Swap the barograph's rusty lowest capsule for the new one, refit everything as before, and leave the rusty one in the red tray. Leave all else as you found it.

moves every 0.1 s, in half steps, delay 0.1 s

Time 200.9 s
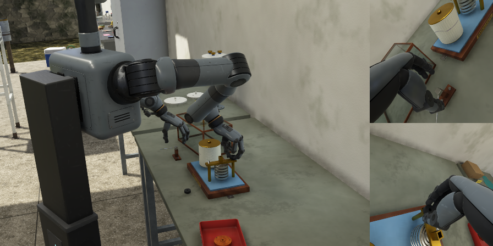C520 R538676646500600500588500453017t517528623i525562625m506560624r486543556e534576585 L478684716500600500401500516065t517494624i527413625m506413624r484413621e376601703

R500498500500498500500t501508498i500496499m500497499
R501498499500496500500t500499500i500501500m500501500
R500496500500492500500t500499500i500501500
R497494500500484500500t500499500i500502500m500502500
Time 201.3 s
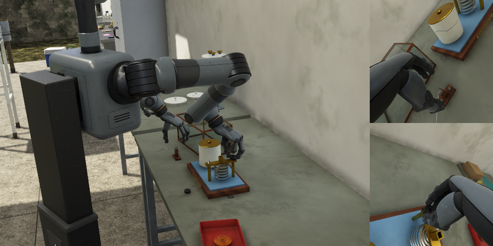C520 R538676646500600500589500454019t517526623i525562625m506561624r486543556e534576585 L478685716500600500401500516065t517494624i527413625m506413624r484413621e376601703

R497492500500468500500t500499500i500502500m500502500
R497490500500452500500t500496500i500505500m500505500r500500501e512472478
R497488500500430500500t500496500i501507500m500508500r500499505e513462465 L500498500
R499490499500408500500t500498500i500505500m500506500e516460447
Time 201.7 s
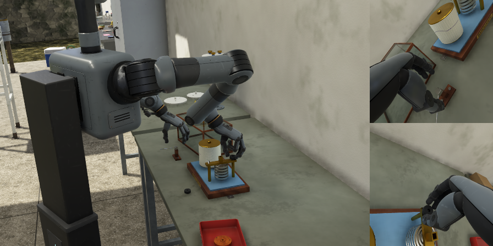C520 R538675646500600500597500476024t517524624i525566625m506564624r486543556e535573582 L478685716500600500401500516065t517494624i527413625m506413624r484413621e376601703

R499494499501394501500t500501500r500499505
R499498499501392501500r500499505e517488413
R500500497501392501500r500499505e512486419
R500500497501392501500r500499504
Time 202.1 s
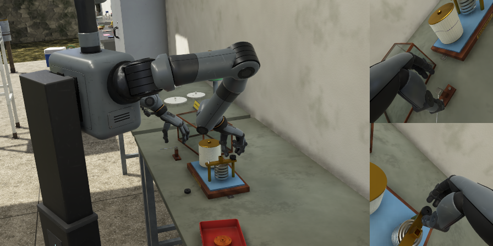C520 R538673646501600500587499549031t517523624i526570625m506570624r487541562e539566568 L478684716500600500401500516065t517494624i527413625m506413624r484413621e376601703

R500500500501392501500
R500502497500390500500
R503500497500390500500
R503500497500392503500
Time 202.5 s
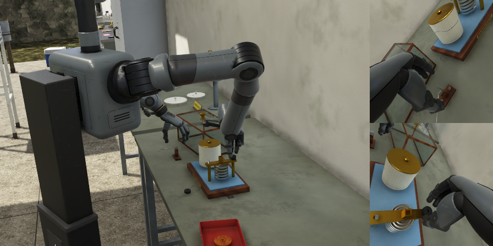C520 R537673645501600500523500597030t517524624i526570625m506570624r487540566e540564556 L478684716500600500401500516065t517494624i527413625m506413624r484413621e376601703

R504500498499392501500
R503500500500392500500e502532537
R501500501501392501500
R503500500499392501500
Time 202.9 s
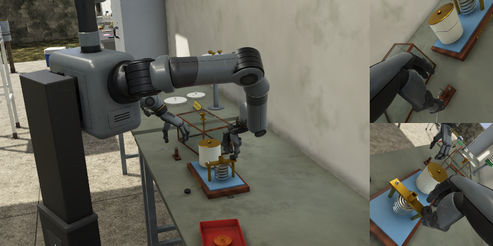C520 R538673645501600501444500583030t517524624i526570625m506570624r487540566e540569560 L479684716500600501401500516065t517494624i527413625m506413624r484413621e376601703

R503498503499392501500
R502500504499392501500
R499500504499390501500
R500498503499390499500
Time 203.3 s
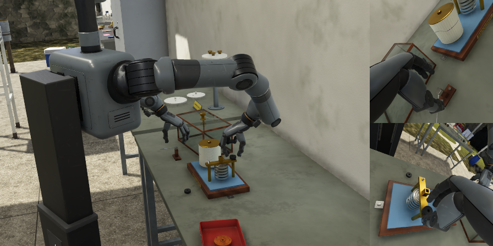C520 R538673645500600501401499516030t517524624i526570625m506570624r487540566e537577577 L479684716500600501401500516065t517494624i527413625m506413624r484413621e376601703

R500498503499392499500
R499498504499392499500
R499500504499392499500
R499500504499392499500
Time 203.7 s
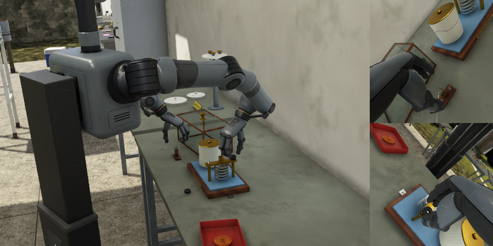C520 R538673645499600500421500438030t517524624i526570625m506570624r487540566e529581595 L478684716500600500401500516065t517494624i527413625m506413624r484413621e376601703

R499498504500390500500
R497498503500392500500e488464519
R497500503499390499500
R497500503499392499500e496454504
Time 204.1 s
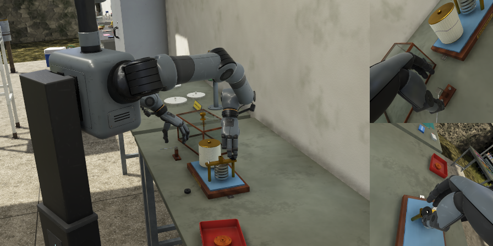C520 R538673645499600500492500400030t517524624i526570625m506570624r487540566e524575602 L478685716500600500401500516065t517494624i527413625m506413624r484413621e376601703

R499504501500392500500
R497510500500394500500
R497512500500394500500e506462487
R497512500500396500500e510464480
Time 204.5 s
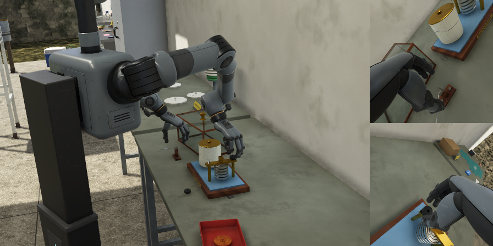C520 R538674645500600499568499427030t517524624i526570625m506570624r487540566e523564602 L478684716500600500401500516065t517494624i527413625m506413624r484413621e376601703

R497508500501430499500
R500502500501474499500
hold
hold
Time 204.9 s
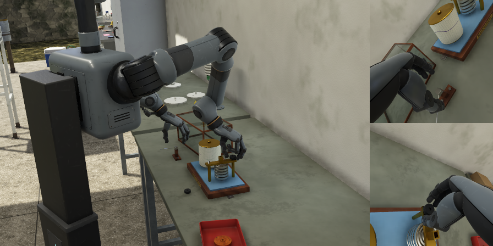C520 R538676645501600499596499471030t517524624i526570625m506570624r487540566e525559600 L478684716500600501401500516065t517494624i527413625m506413624r484413621e376601703

R503500500t499501500i500497500m500499500
R504500498500504500500t499505500i499494500m500495500
Ri499494500
R501500499t500505500i499494500m500495500
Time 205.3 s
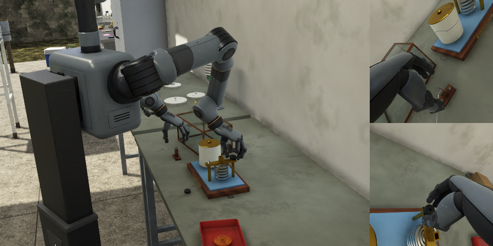C520 R538676646501600499595499470027t517525624i525568625m506569625r487540566e525559600 L478684716500600500401500516065t517494624i527413625m506413624r484413621e376601703

R501500499500502500500t500499500i499494500m500495500
R501500499500504500500i499493500m500495500
R501500499500508500500i500499499m500495500
R499502499500512500500t501504500i500497499m500499500
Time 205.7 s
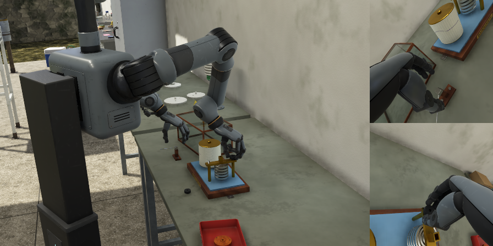C520 R539676646501600499595499468021t516524624i525562626m506563625r487540566e525559599 L478684716500600500401500516065t517494624i527413625m506413624r484413621e376601703

R499502499500524500500t501512498i500494498m500498499r500500499
R499500499500544500500t502519495i499490497m500495497r500500497
R500500500500572500500t502517495
R501500499500596500500t502517495i499490497m500494497r500500497
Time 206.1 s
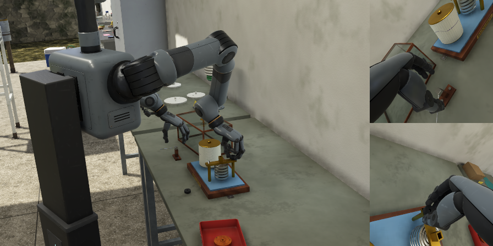C520 R538676645501600499586499449018t516526624i525561625m506561624r487540565e525562600 L478684716500600500401500516065t517494624i527413625m506413624r484413621e376601703

R500500497500608500500t503518495i499489496m500493497r500500497
R500500497500608500500t504520494i499488496m500492496
R500500497501608501500t504521494i499487496r500500497
R499500499501606501500i499488496
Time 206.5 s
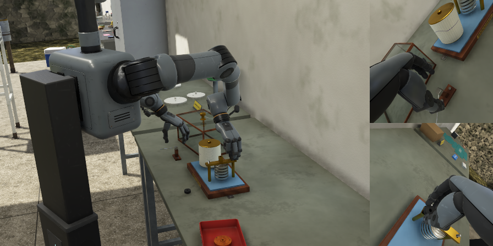C520 R538676645500600499526499403017t515527623i525561625m506561624r487540561e524575602 L478684716500600500401500516065t517494624i527413625m506413624r484413621e376601703

R499498499500608500500r500501497
R499500499501608499500
R499500499501608499500
R499500499501608501500r500501498
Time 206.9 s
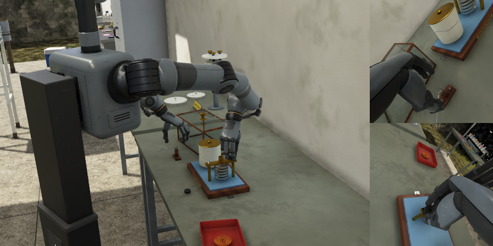C520 R538676645500600499447499415017t515527623i525560625m506561624r487541558e526586597 L479684716500600500401500516065t517494624i527413625m506413624r484413621e376601703

R500500500501608501500e537504433
R500500500501610499500
R500500500501608499500
R500500500503608500500
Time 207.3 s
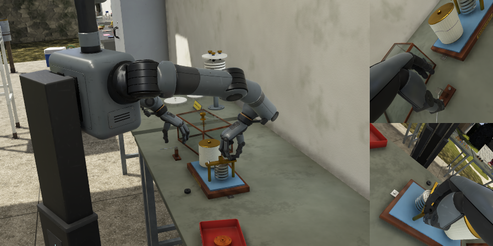C520 R537676645500600499401499483017t515527623i525561625m506561624r487542556e533588583 L478684716500600500401500516065t517494624i527413625m506413624r484413621e376601703

R500500500503608500500t505521494m500492497r500501500
R500500500503610500500
R500500500501608499500
R500498500501608499500
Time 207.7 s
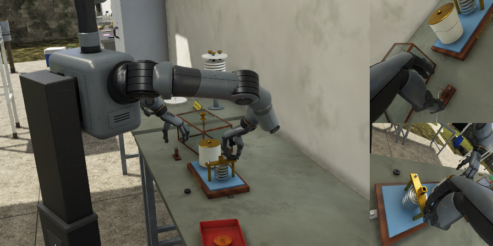C520 R538676645499600500420500560017t516528623i525561625m506561624r486543556e539584562 L478684716500600500401500516065t517494624i527413625m506413624r484413621e376601703

R500500500501606499500
R497500503501602499500
R494498503501594499500
R496498504503590500500e489398587
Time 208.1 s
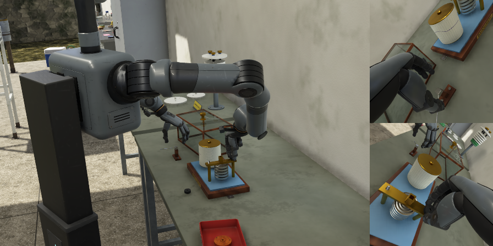C520 R538677645499600499489501599017t516528624i525561625m506561624r486543556e540573554 L478684716500600500401500516065t517494624i527413625m506413624r484413621e376601703

R499498501501594499500
R501496501498600496500e478454583
R501498501498602496500e491504549 L496500502
R503498500497604497500t505523493e502546521
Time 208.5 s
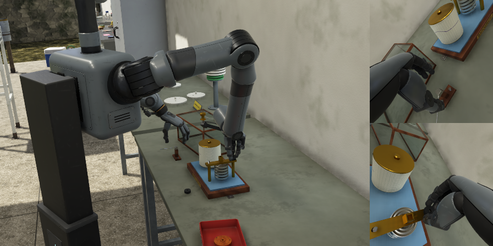C520 R538676646499600501558499582017t515526624i525559625m506560624r486543556e537557572 L479684716500600500401500516065t517494624i527413625m506413624r484413621e376601703

R501498499497608497500e509578505
R500498497497608497500e500582521
R501498496497610497500 L503500500
R500498497499608499500t506521494i499490497m500494498e481544556
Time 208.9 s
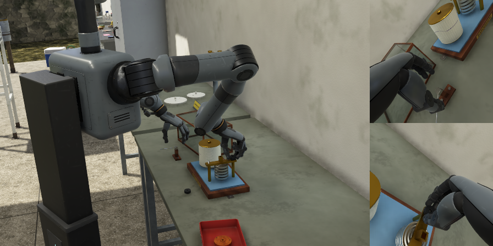C520 R538676646500600501599500514017t515527624i525560625m506560624r486543556e538571575 L478684716500600501401500516065t517494624i527413625m506413624r484413621e375601703

R498498496499590499500t507522493i499489496m500492497
R498498496497550500500t508522493i499490496m500491496
Rm500489494
Rt504520494
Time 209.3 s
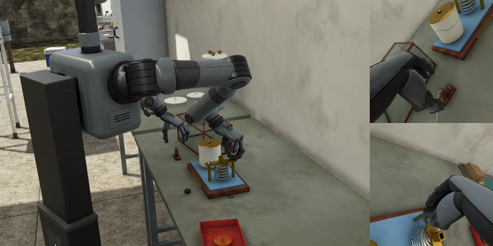C520 R539676647500600500588500453016t517528623i524558624m506563625r486543556e534578584 L478685717500600500401500516065t517494624i527413625m506413624r484413621e375601703

hold
Rt502513497i500495499m500493498
Rt500502500i500499500m500499500
R497498492500500500500t500499500i500501500m500501500
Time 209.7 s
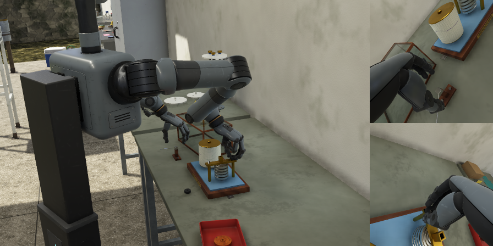C520 R539676647500600500588500453016t517528623i524558624m506563625r486543556e534578584 L478685717500600500401500516065t517494624i527413625m506413624r484413621e376601703

Rt500499500m500501500
Rt500499499i500501499m500502499
Rt500499499i500501499m500503500
R497492497t500495499i501510499m500507500r500499503
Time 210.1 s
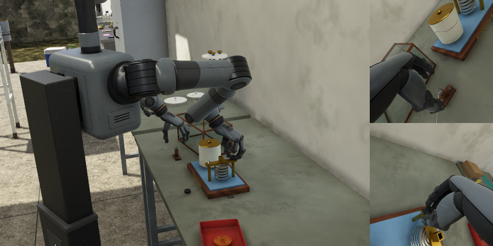C520 R539676646500600500588500452022t517524624i525561625m506564625r486543556e534578584 L479684716500600500401500516065t517494624i527413625m506413624r484413621e376601703

R493474499500494500500t500494500i501513500m500507500r500498506 L499500501
R480458495500482500500r500497507
R451456482500454500500t499500500i500504500r500498506e511454473 Le500498500
R421466471500428500500t500503500r500499504e512454463
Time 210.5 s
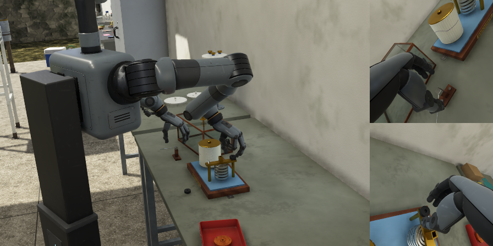C520 R537671645500600500590500457037t517519623i526572624m506572624r487541562e535575582 L479684716500600500401500516065t517494624i527413625m506413624r484413621e376601703

R405480465500414500500i500499500r500500503e510464463
R399500462499410501500
R399520462499410501500e510514463
R405542465499414501500e511548458
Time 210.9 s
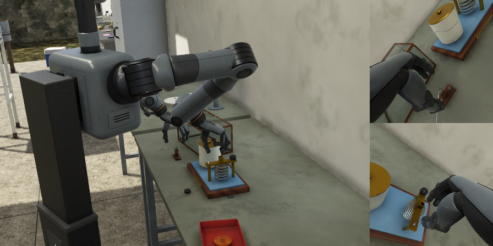C520 R517667638501600500599499517034t517521623i526573624m506572624r487540566e538567574 L478684716500600500401500516065t517494624i527413625m506413624r484413621e376601703

R415564469501422501500e507570460
R432582473501436501500e500586465 L501500499
R450598481500452500500e493594472
R468600487500470500500e487586485
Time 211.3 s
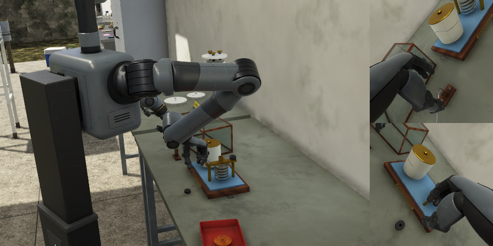C520 R499679631501600500572499569034t517522623i526572624m506572624r487540566e539581567 L478684716500600501401500516065t517494624i527413625m506413624r484413621e376601703

R486582495501486501500e487560496
R496558499e490536505
R500528500e494518503
R500506500500500500500
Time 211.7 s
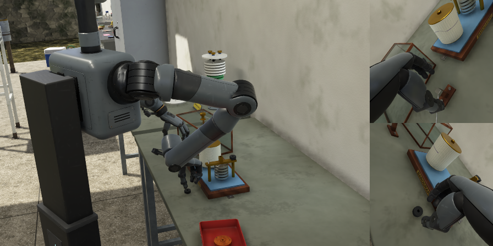C520 R494697629501600500562499579034t517522623i526572624m506572624r487540566e536595566 L478685716500600500401500516065t517494624i527413625m506413624r484413621e376601703

hold
hold
R489512506
R479524514
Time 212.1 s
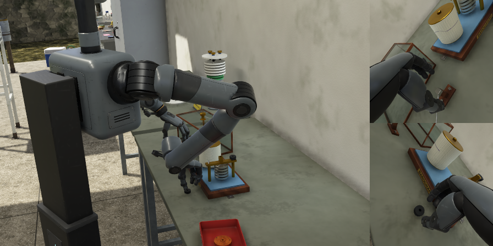C520 R494697629501600500562499579034t517522623i526572624m506572624r487540566e536595566 L478684716500600500401500516065t517494624i527413625m506413624r484413621e376601703

R484528512
R493526505
R499518499
hold
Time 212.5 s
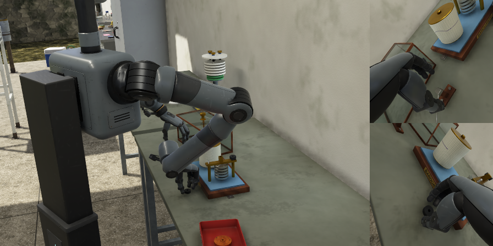C520 R491703631501600500562500579034t517522623i526572624m506572624r487540566e534601569 L478685716500600500401500516065t517494624i527413625m506413624r484413621e376601703

hold
hold
Rt500502500i500499500m500498500
Rt500504500i500497500m500495500
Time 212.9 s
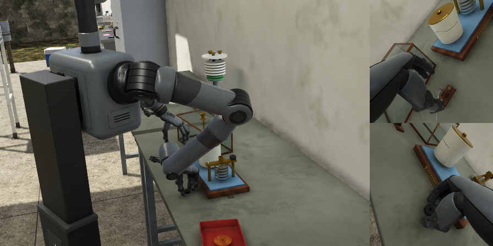C520 R491704631501600500562499579034t517522623i526572624m506572624r487540566e533601568 L478684716500600500401500516065t517494624i527413625m506413624r484413621e376601703

Ri500497500
Rt500504500i500497500m500495500
Rt500503500i500497500m500495500
Rt500503500i500497500m500495500
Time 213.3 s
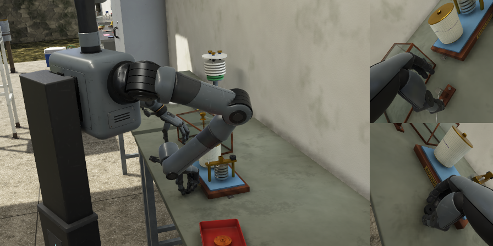C520 R491704631501600500562499579026t517525623i526569624m506567624r487540566e534601568 L478684716500600500401500516065t517494624i527413625m506413624r484413621e376601703

Rt500503500i500497500m500495500
Rt499499500i500497500m500501500
Ri500497501m500501500
Ri500497501
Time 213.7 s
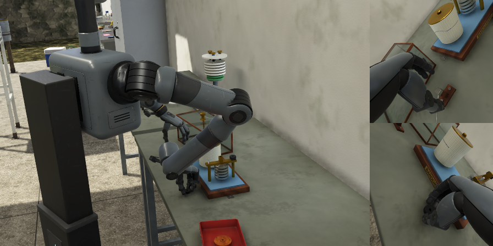C520 R491704631501600500562499579021t517527624i525566624m506564625r487540566e534601568 L478684716500600500401500516065t517494624i527413625m506413624r484413621e376601703

Ri500496500
Ri499493500
Rt500501500i500497500m500499500
R500500500t501508499i500497499m500496499r500500499
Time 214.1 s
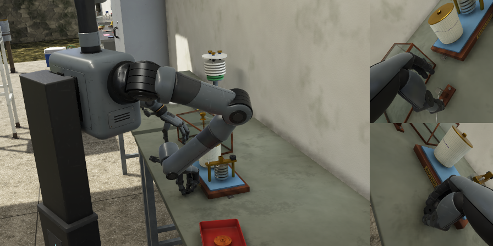C520 R491704631501600500562499579022t516525624i525562625m506565625r487540566e534601568 L478684716500600500401500516065t517494624i527413625m506413624r484413621e376601703

Rt502513497i500496498m500495498r500500497
Rt502514497i500495498m500495498
R500496500500498500500t501514496i499493497m500494497r500500497
R501470501500490500500i499492497r500500497e511470499
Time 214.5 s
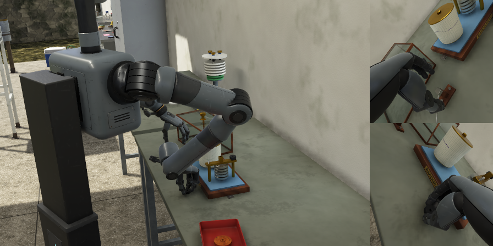C520 R491704631501600500562499579018t517528623i525562625m506563624r487540564e534601568 L478684716500600500401500516065t517494624i527413625m506413624r484413621e376601703

R504444501500478500500t501514496i499491497m500493497r500500497e522448482
R509432502500448500500m500493498r500500497e528418469
R512432505500418500500t502515496r500500497e528392466
R514440505499402501500t502517495i499490497m500492497e520390467
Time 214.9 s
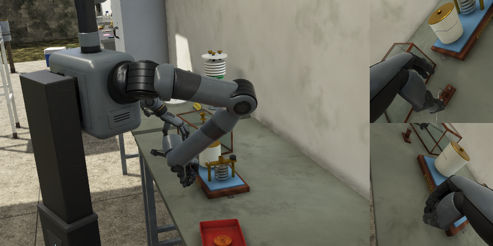C520 R492694631501600500544499590017t517528623i525561625m506563624r487540561e538591565 L478685716500600500401500516065t517494624i527413625m506413624r484413621e376601703

R514454505499398501500t502520494i499489496m500491496r500501498e510416471
R514464505500400500500e503448473
R514470505500400500500r500501499
R516476504499400501500r500501499
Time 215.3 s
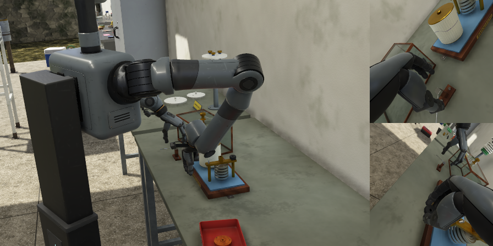C520 R495683633501600501471499596017t516528623i525561624m506562624r487541558e540572559 L478684716500600500401500516065t517494624i527413625m506413624r484413621e376601703

R517480502497400500500
R519478503497398500500
R516480506499398501500
R515482508499398501500
